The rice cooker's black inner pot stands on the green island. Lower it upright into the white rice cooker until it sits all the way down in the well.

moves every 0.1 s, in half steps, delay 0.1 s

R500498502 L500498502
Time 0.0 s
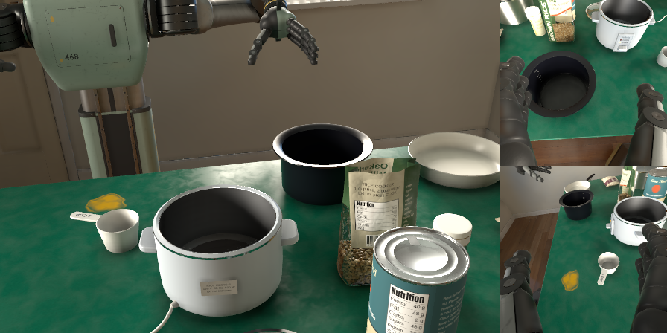C529 R376574491592534517515508401126t500425645i523574647m500574647r477574647e275581541 L514591561506551414400504496126t500576645i523426647m500426647r477426647e504588689

L500500502499498504500t500496500i500504500m500504500r500504500e514532481
L499500504500496508500t500492500i500508500m500508500r500508500e536578444
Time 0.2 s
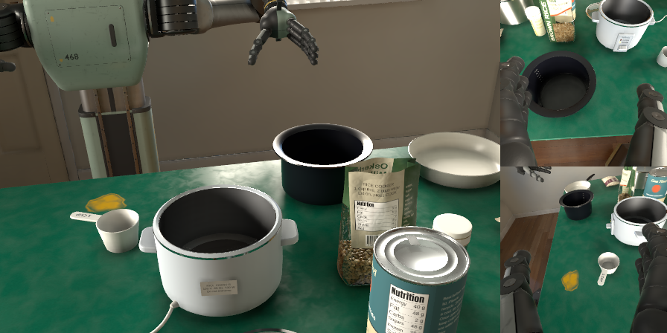C529 R376574491592534517515508401126t500425645i523574647m500574647r477574647e275581541 L514591561506551414400504496126t500576645i523426647m500426647r477426647e504588689

L500498502500496508500t500490500i500510500m500510500r500510500e541582429
L502498502500494508500t500489500i500510500m500510500r500510500
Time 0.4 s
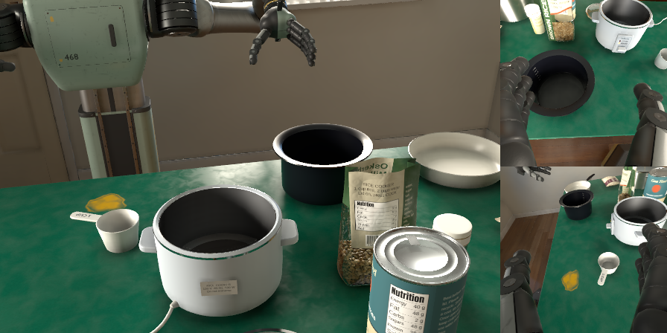C529 R376574491592534517515508401126t500425645i523574647m500574647r477574647e275581541 L514591561506551414400500494120t500570645i523432647m500432647r477432647e507596684

L501500504502494511500t500491500i500510500m500510500r500510500
R495498505 L499498506502494511500t500492500i500511500m500511500r500511500
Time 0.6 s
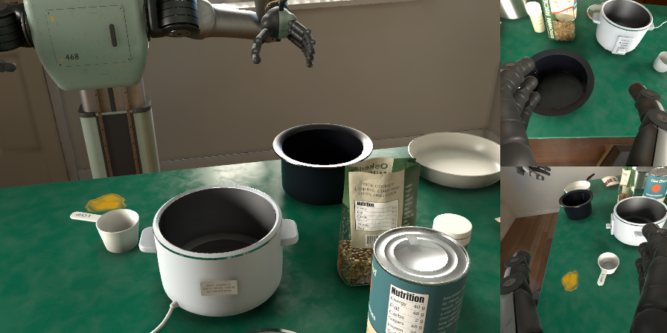C529 R377574491592534517515508401126t500425645i523574647m500574647r477574647e275581541 L515591561506551414400497491108t500564645i523438647m500438647r477438647e509601679

L499498504500494510500t500494500i500511500m500511500r500511500e498488508
L503500505500488518500t500494500i500511500m500511500r500511500e495478515
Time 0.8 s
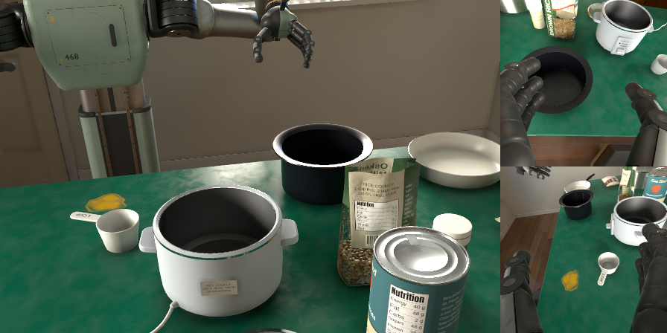C529 R376574491592534516515508401126t500425645i523574647m500574647r477574647e275581541 L515591562506552415401493489097t500560646i523445647m500445647r477445647e510601679

L509504508500476539500t500493500i500511500m500511500r500511500
L512504511500466557500t500493499i500511500m500511500r500511500
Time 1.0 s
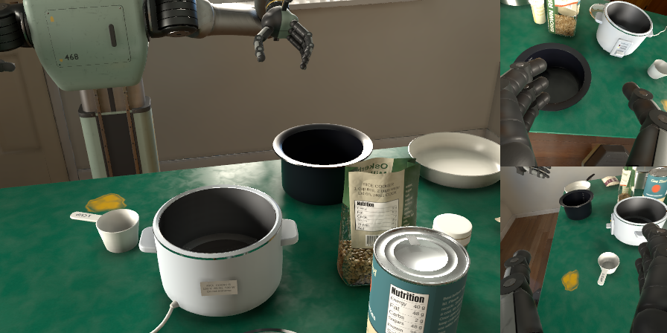C529 R376574491592534517515508401126t500425645i523574647m500574647r477574647e275581541 L515591562506553415403484483088t500557646i523451647m500451647r477451647e509598681

L516508512502458570500t500492499i500512500m500512500r500512500e496486511
L516508512501454574500t500491500i500512500m500512500r500512500e490472520
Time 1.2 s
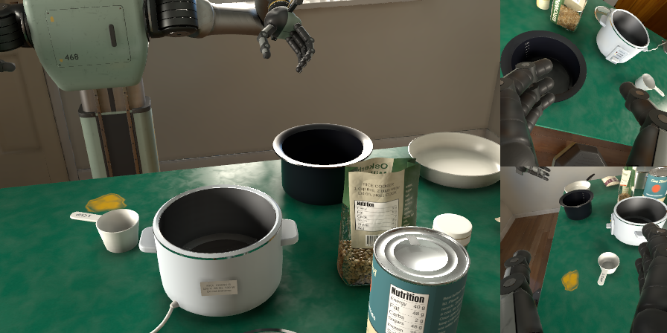C529 R376574491592534517515508401126t500425645i523574647m500574647r477574647e275581541 L517592563505554416413461469077t500553645i523458647m500458647r477458647e508598681

L514510513501452574500t500490500i500512500m500512500r500512500e493480513
L514510513501452572500t500490500i500505500m500505500r500505500
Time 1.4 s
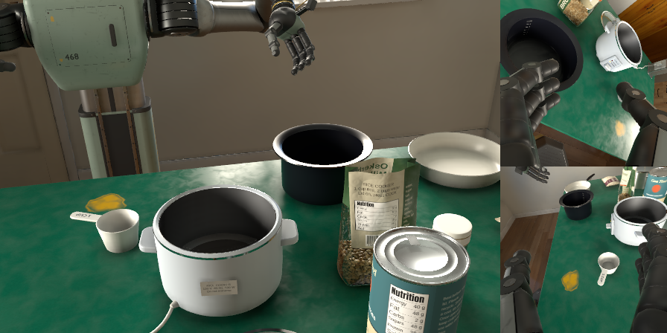C529 R376574491592534517515508401126t500425645i523574647m500574647r477574647e275581541 L519593564504556417435439455066t500548645i523465647m500465647r477465647e507595684

L514512511501452572500t500490500i500505500m500505500r500505500
L514514509503450572500t500490500
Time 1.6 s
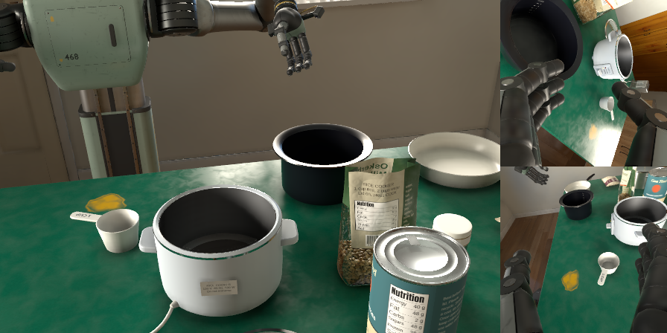C529 R376574491592534517515508401126t500425645i523574647m500574647r477574647e275581541 L520594565504557418455428447057t500544645i523469647m500469647r477469647e507594684

L514514509503450572500t500489500
L514514511502448570500t500495499i500504499m500504499r500504499e496484507
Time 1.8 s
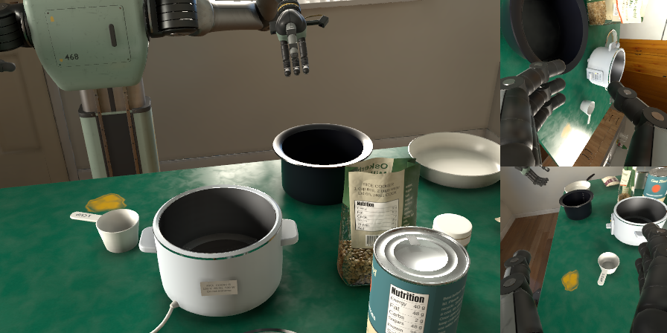C529 R376574491592534517515508401126t500425645i523574647m500574647r477574647e275581541 L522597566503560420495420440049t500537645i523471647m500471647r477471647e507593684

L514516511504448570500t500499500i500501500m500501500r500501500e496482509
L510514510504448568500t500498500
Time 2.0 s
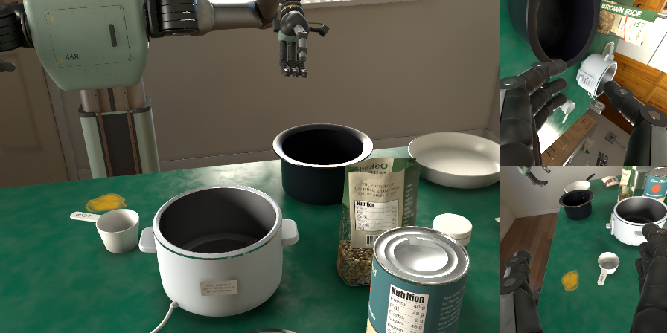C529 R376574491592534517515508401126t500425645i523574647m500574647r477574647e275581541 L524598567503561421521422441044t500534645i523472647m500472647r477472647e506592685

L511516508504446568500t500495500i500501500m500501500r500501500
L513516507502446568500t500486496i500507498m500507498r500507498
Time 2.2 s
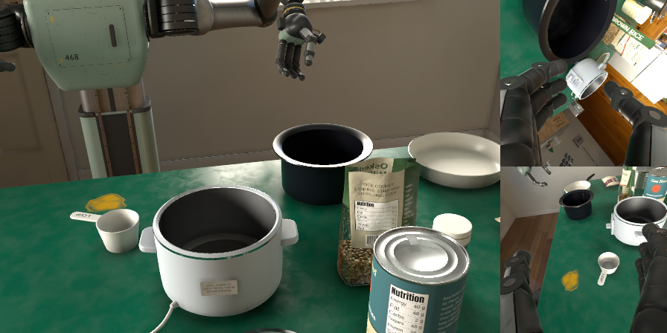C529 R376574491592534517515508401126t500425645i523574647m500574647r477574647e275581541 L525600568503563422551432447044t500534645i523472647m500472647r477472647e506590686

L513518507502446568500t500498500i500499500m500499500r500499500
L512518509504444568500t500501500i500498500m500498500r500498500e499484504
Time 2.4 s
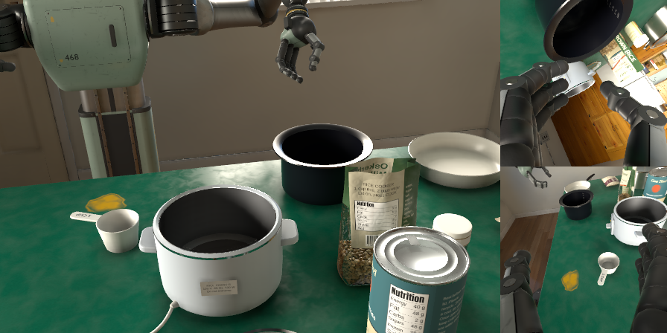C529 R376574491592534517515508401126t500425645i523574647m500574647r477574647e275581541 L527602568502564424582455464033t500527644i523476646m500476646r477476646e506590686

L511518508505444566500e499482504
L511520508505442566500
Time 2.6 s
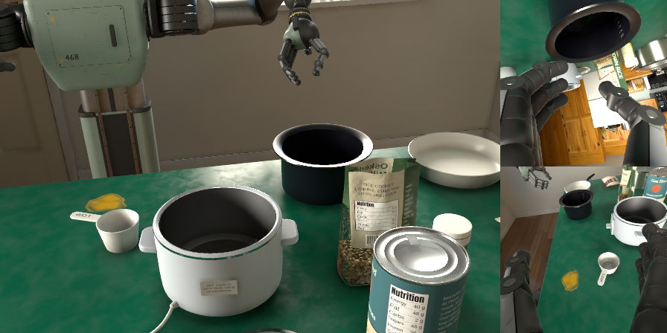C529 R376574491592534517515508401126t500425645i523574647m500574647r477574647e275581541 L528605569501566425596479483037t500528644i523473646m500473646r477473646e506589686

L511522506505442564500
L511522506505442564500
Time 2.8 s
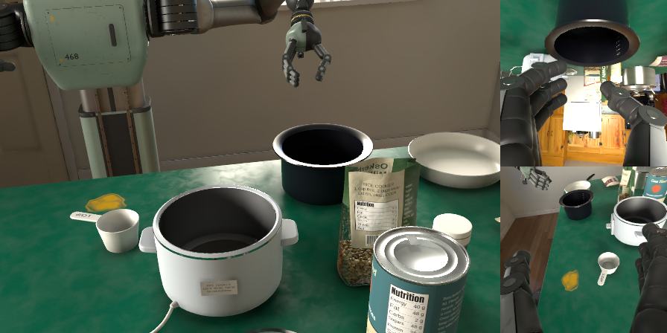C529 R376574491592534517515508401126t500425645i523574647m500574647r477574647e275581541 L529607570501567426600498499039t500529644i523472646m500472646r477472646e506588686

L509524506505440564500
L509524504505440564500
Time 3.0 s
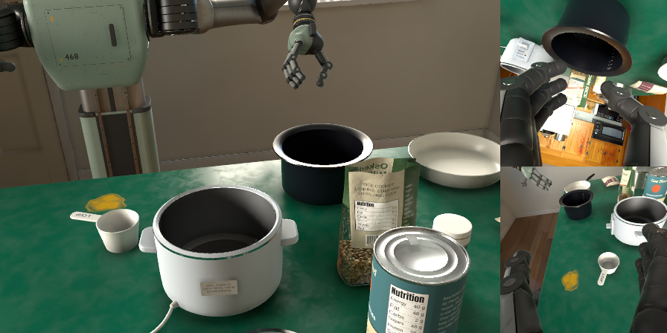C529 R376574491592534517515508401126t500425645i523574647m500574647r477574647e275581541 L531610570501569428592527527040t500530644i523472646m500472646r477472646e507588686

L509524504505438564500e504482499
L509524504507438563500e504482499
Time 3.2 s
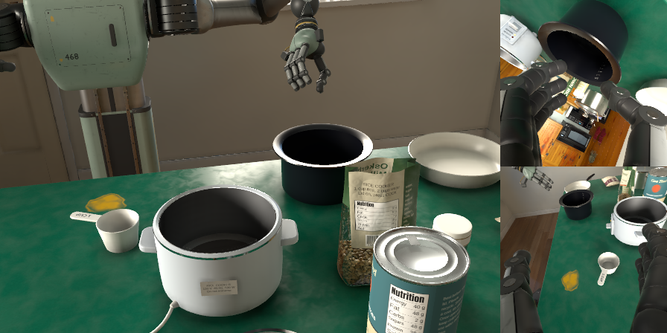C529 R376574491592534517515508401126t500425645i523574647m500574647r477574647e275581541 L532613570500571429575547547040t500530644i523472646m500472646r477472646e507588685

L508526502507438563500e510498490
L506526499505442556500
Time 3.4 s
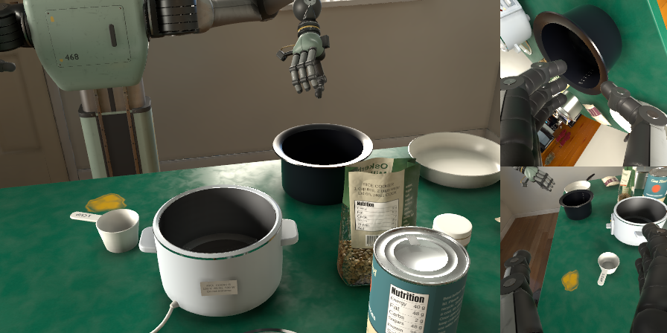C529 R376574491592534517515508401126t500425645i523574647m500574647r477574647e275581541 L533616571500573432548560564040t500530644i523472646m500472646r477472646e507586686

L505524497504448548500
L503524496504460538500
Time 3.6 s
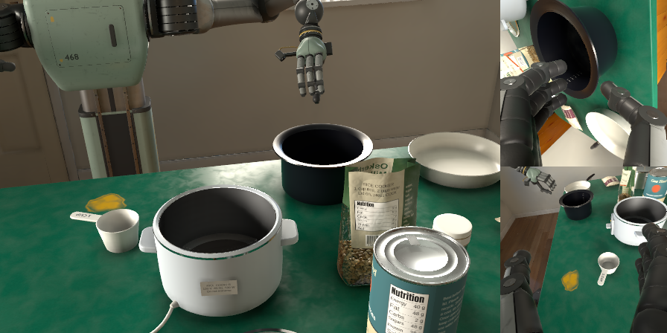C529 R376574491592534517515508401126t500425645i523574647m500574647r477574647e275581541 L534619570499574433520566572040t500530644i523472646m500472646r477472646e508587684

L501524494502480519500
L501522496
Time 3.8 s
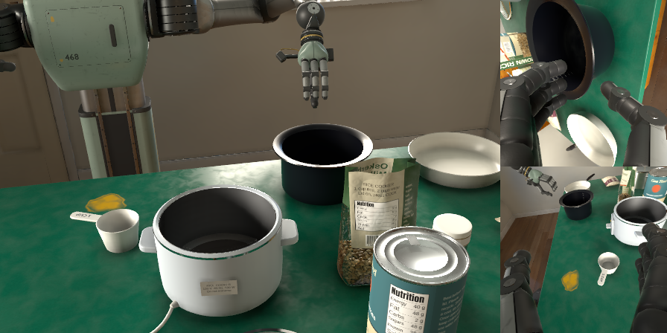C529 R376574491592534517515508401126t500425645i523574647m500574647r477574647e275581541 L535622569499575434502566575040t500530644i523472646m500472646r477472646e509587683

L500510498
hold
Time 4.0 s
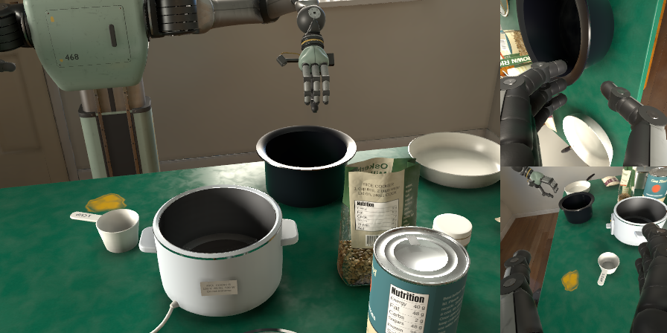C529 R376574491592534517515508401126t500425645i523574647m500574647r477574647e275581541 L535624569499575434501566575040t500530644i523472646m500472646r477472646e509587683

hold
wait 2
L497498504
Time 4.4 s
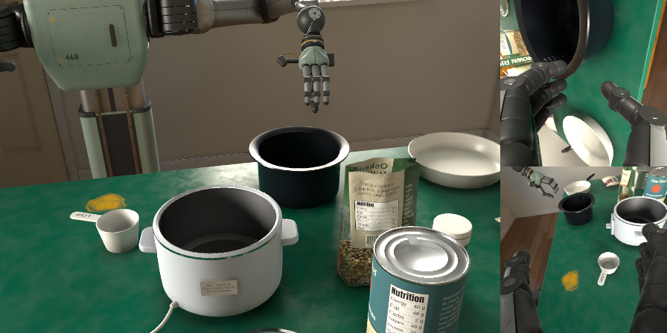C529 R376574491592534517515508401126t500425645i523574647m500574647r477574647e275581541 L535624569499575434502566575040t500530644i523472646m500472646r477472646e509587683

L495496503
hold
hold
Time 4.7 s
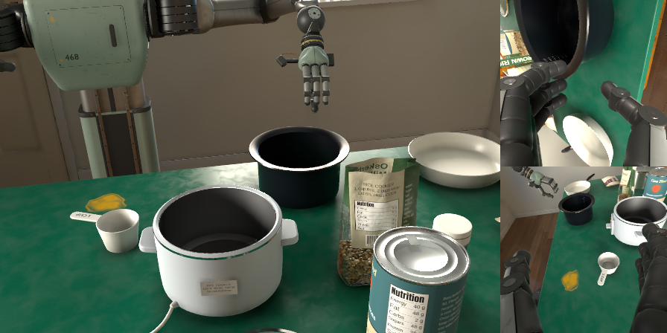C529 R376574491592534517515508401126t500425645i523574647m500574647r477574647e275581541 L535624569499575434502566575040t500530644i523472646m500472646r477472646e509587683

hold
L475496503
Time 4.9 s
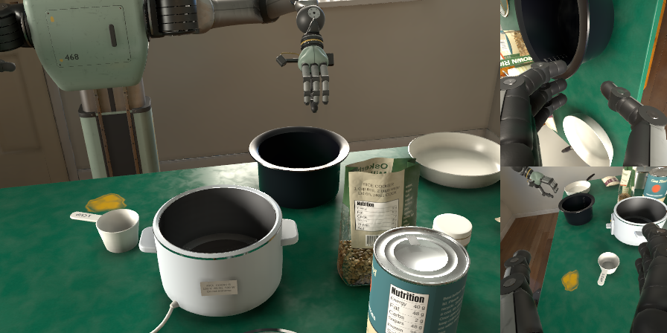C529 R376574491592534517515508401126t500425645i523574647m500574647r477574647e275581541 L534624569499575434502566575040t500530644i523472646m500472646r477472646e509587683

L453498502e493512505
L446506495
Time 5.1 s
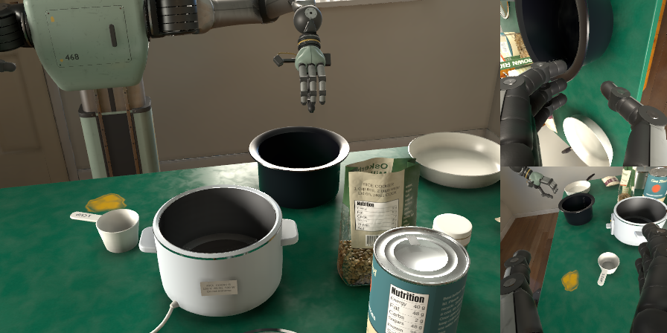C529 R376574491592534517515508401126t500425645i523574647m500574647r477574647e275581541 L531624569499575434502566575040t500530644i523472646m500472646r477472646e509588684

L448518485t500499500i500501500m500501500r500501500
L463534474t500496500i500505500m500505500r500505500
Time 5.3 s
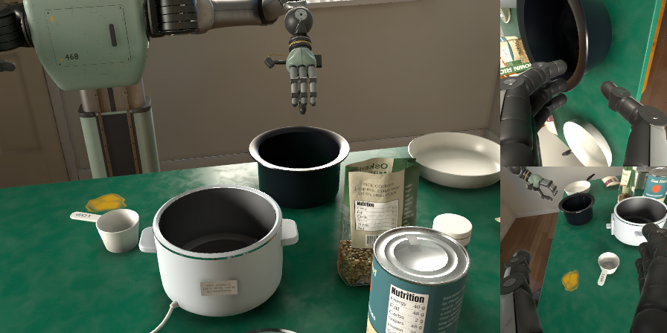C529 R376574491592534517515508401126t500425645i523574647m500574647r477574647e275581541 L525625568499575434502566575040t500530644i523472646m500472646r477472646e508589684

L477542465500498500500t500492500i500508500m500508500r500508500
L488544461t500489500i500511500m500511500r500511500
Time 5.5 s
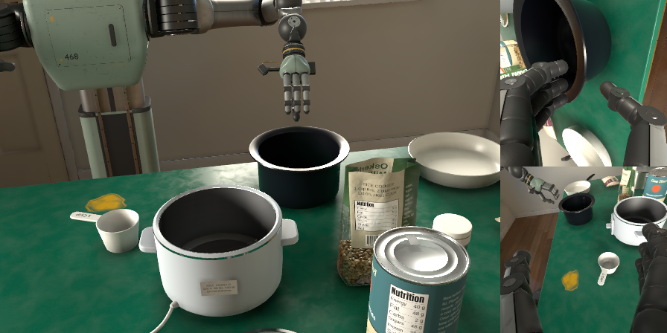C529 R376574491592534517515508401126t500425645i523574647m500574647r477574647e275581541 L522629564499575434502566575036t500528644i523475646m500475646r477475646e508590684

L494544462t500496500i500504500m500504500r500504500e525504466
L498536469t500496500i500505500m500505500r500505500e520506473
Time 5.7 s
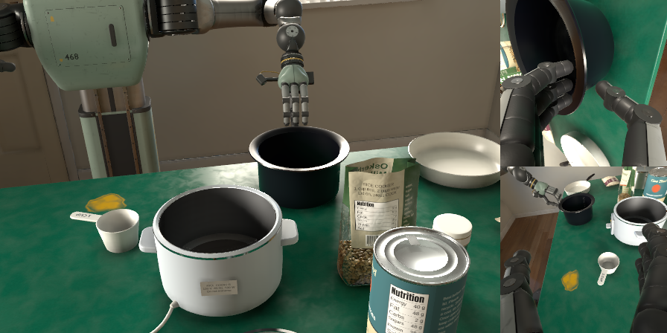C529 R376574491592534517515508401126t500425645i523574647m500574647r477574647e275581541 L521634560499575434501566575024t500522645i523481646m500481646r477481646e511590681

L499524477500500500500t500496500i500505500m500505500r500505500e517504479
L498512491i500500501r500500501
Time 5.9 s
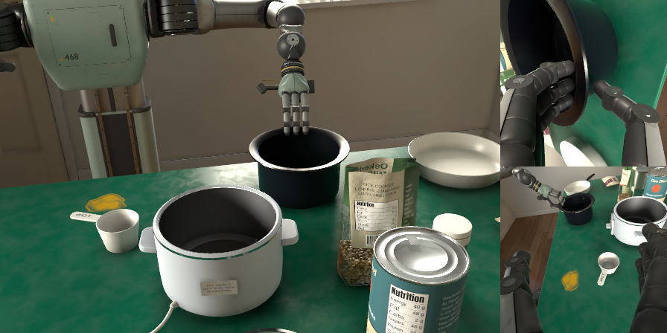C529 R376574491592534517515508401126t500425645i523574647m500574647r477574647e275581541 L521638556499575434501566575021t500521644i523481647m500482646r477481647e513590678

Lt500496500i500498500m500505500r500499500
Lt500496500m500505500
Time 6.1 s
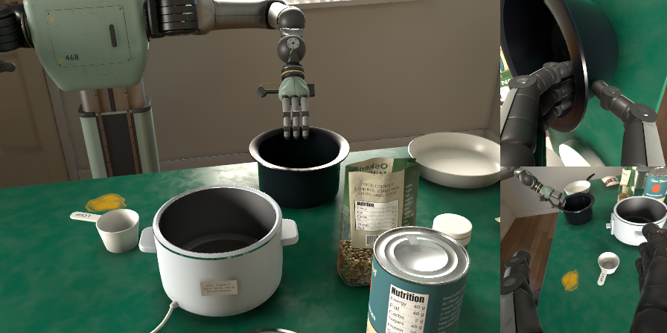C529 R376574491592534517515508401126t500425645i523574647m500574647r477574647e275581541 L521639555499575434501566575015t500518644i523483647m500486646r477483647e514591676

Lt500496500m500505500
Lt500496500m500505500
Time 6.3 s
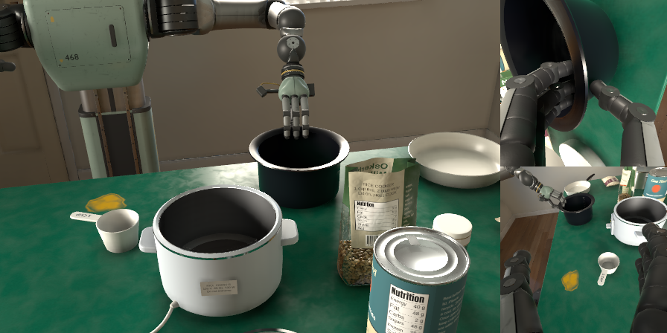C529 R376574491592534517515508401126t500425645i523574647m500574647r477574647e275581541 L521639555499575434501566575011t500516645i523481647m500488647r477482647e514591677

Lt500496500m500501500
Lt500496501m500499500
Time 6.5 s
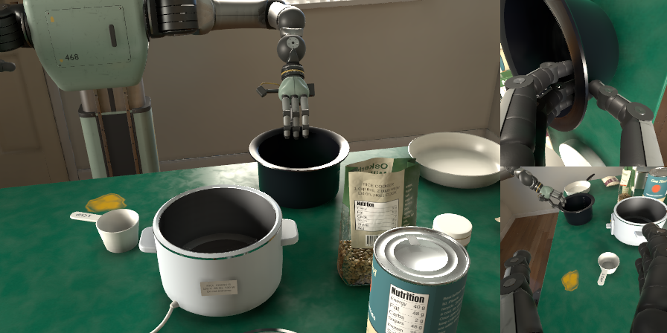C529 R376574491592534517515508401126t500425645i523574647m500574647r477574647e275581541 L521639555499575434501566575007t500514644i523481647m500490647r477481647e514591677

Lt500496501
Lt500500499i500501500m500502500r500501500
L498498500t500490495i500506498m500508497r500507498
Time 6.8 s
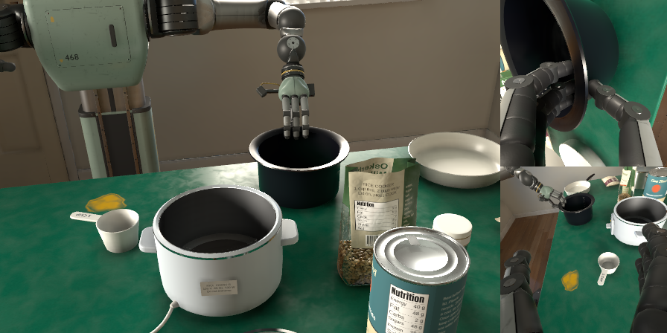C529 R376574491592534517515508401126t500425645i523574647m500574647r477574647e275581541 L521639555499575434501566575006t500512645i523481647m500489647r477481647e514591677

Lt500480488i500512496m500514494r500513496
Lt500473483i500516494m500517492r500516494
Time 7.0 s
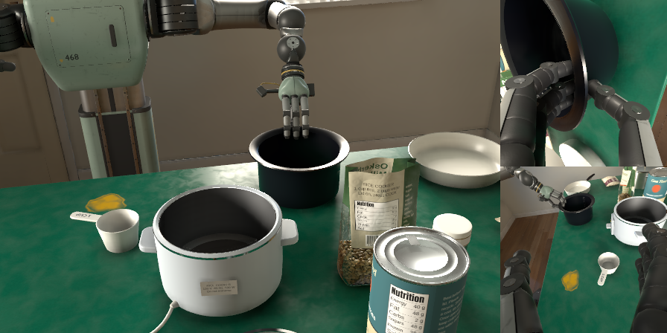C529 R376574491592534517515508401126t500425645i523574647m500574647r477574647e275581541 L521639555499575434501566575004t500511644i523482646m500490647r477483646e514591676

Lt500477486i500513495m500517492
Lt500479488i500513495m500519491r500515494
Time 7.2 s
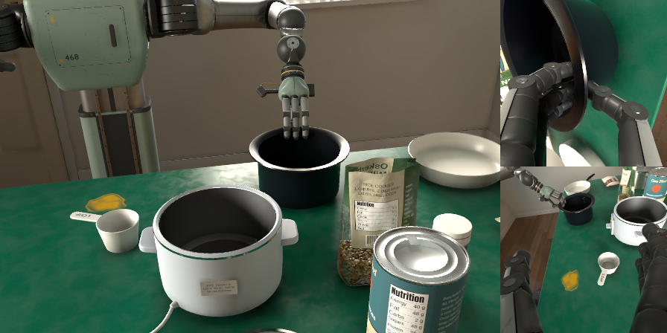C529 R376574491592534517515508401126t500425645i523574647m500574647r477574647e275581541 L521639555499575434501566575000t500506642i523485645m500490647r477485646e514590676

L500490502t500481489r500516493
L500482502r500517493
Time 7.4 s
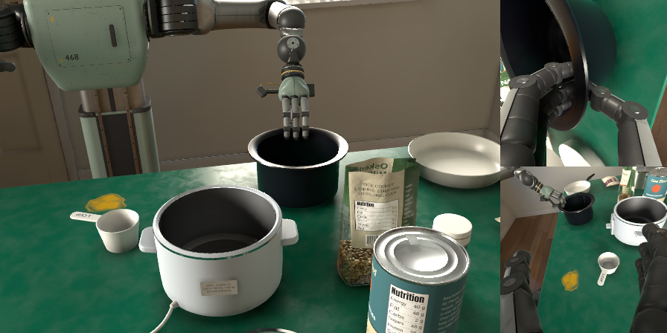C529 R376574491592534517515508401126t500425645i523574647m500574647r477574647e275581541 L521639555499575434501566575000t500505641i523486645m500490647r477485646e515590676

L498468502t500481490
L496458501
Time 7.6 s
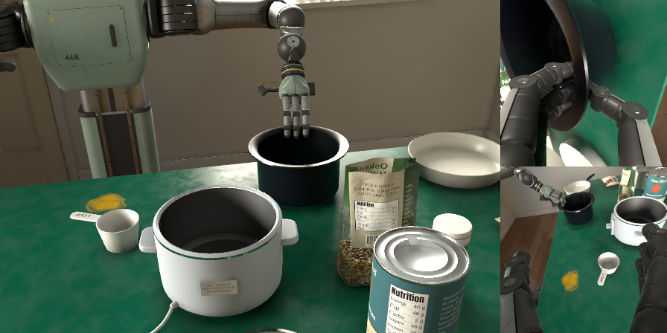C529 R376574491592534517515508401126t500425645i523574647m500574647r477574647e275581541 L521638555499576434501566576000t500505641i523486645m500491647r477485646e515590676

L496456501
L498464502
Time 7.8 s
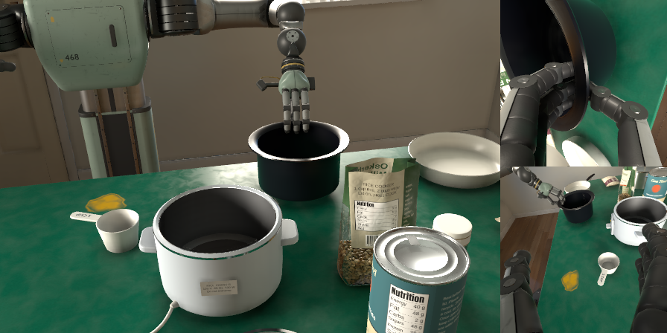C529 R376574491592534517515508401126t500425645i523574647m500574647r477574647e275581541 L521634555499576434501566576000t500505641i523486645m500491647r477485646e515589675

L498478502
Lt500482490m500520490
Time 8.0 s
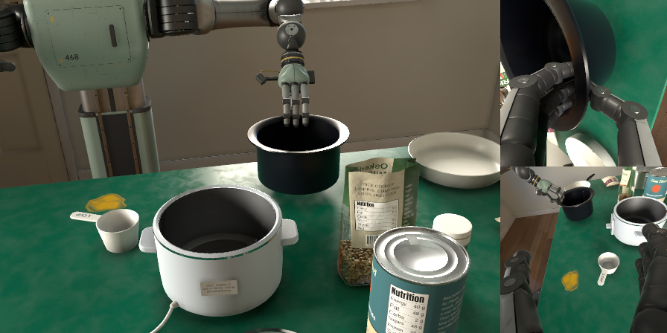C529 R376574491592534517515508401126t500425645i523574647m500574647r477574647e275581541 L521630555499576435501565576000t500505641i523486645m500491647r477485646e516588675

hold
L499496504496500499500
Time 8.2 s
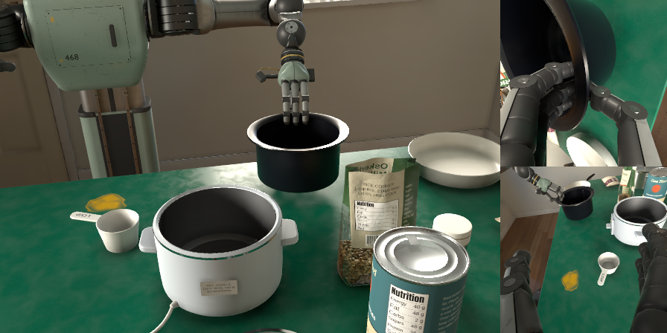C529 R376574491592534517515508401126t500425645i523574647m500574647r477574647e275581541 L521629555499576435501565576000t500505641i523486645m500491647r477485646e516588675

hold
hold
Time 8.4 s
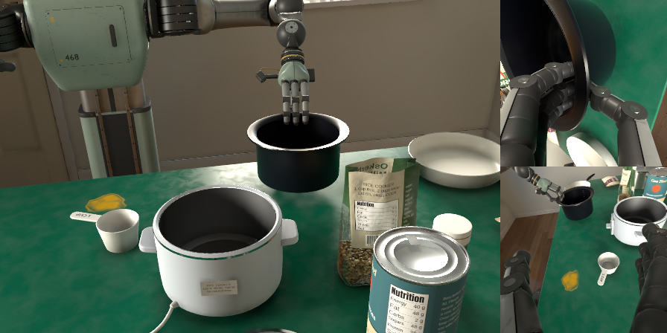C529 R376574491592534517515508401126t500425645i523574647m500574647r477574647e275581541 L521629555499576434501566576000t500505641i523487645m500491647r477485646e516588675

hold
Lt500483491i500513494r500517492e502486500
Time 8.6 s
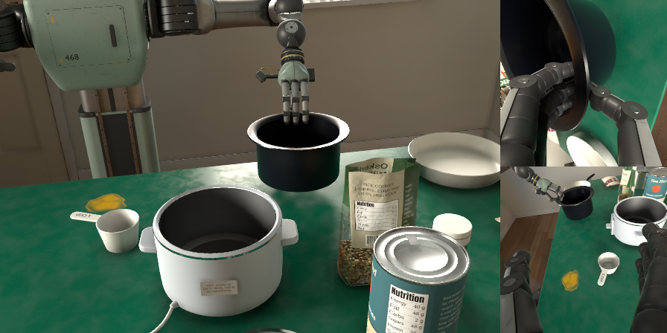C529 R376574491592534517515508401126t500425645i523574647m500574647r477574647e275581541 L521629555499575434501566575000t500505641i523487645m500491647r477485646e516588675

Le501466504
Le500450508
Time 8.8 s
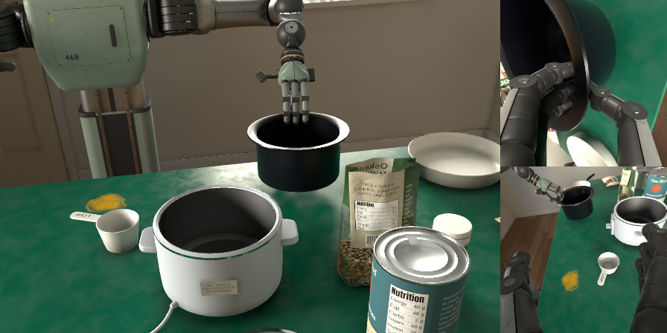C529 R376574491592534517515508401126t500425645i523574647m500574647r477574647e275581541 L521629555499575434501566575000t500505641i523487645m500491647r477485646e516588675

Le498438510
Re502500500 L500496502e498420512
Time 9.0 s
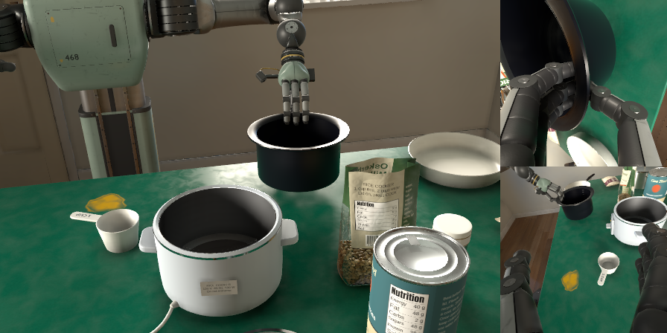C529 R376574491592534517515508401126t500425645i523574647m500574647r477574647e275581541 L521629555499575434501566575000t500505641i523487645m500491647r477485646e516586676

Le493396513
Lt500484492m500520489e494420507
